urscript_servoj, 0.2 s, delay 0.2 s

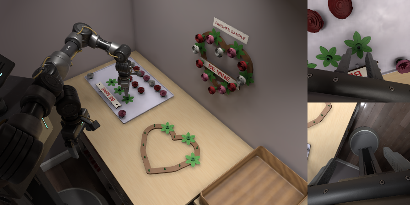R joints 135 0 -87 116 -69 41 -145, 316 21 418, 0 0 -100, 0 -100 0, 110. L joints 96 97 -120 102 -67 -6 107, 266 638 63, 0 0 -100, 22 -97 0, 32. Torso joints 774. Base. Camera 700 -454 1190, -16 67 -72, 98 22 -2
servoj([2.3552, 0.0028, -1.5099, 2.0274, -1.2039, 0.7125, -2.5239]) # right
rq_move(0) # right
servoj([1.6781, 1.6938, -2.0896, 1.7829, -1.1712, -0.0973, 1.8688]) # left
rq_move(180) # left
set_torso([0.774])
set_base([0.000, 0.000, 0.0000])

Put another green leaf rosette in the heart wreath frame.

servoj([1.6226, 1.6519, -2.1584, 1.7424, -1.0452, -0.0917, 1.8637]) # left
set_base([0.000, 0.000, 0.0002])
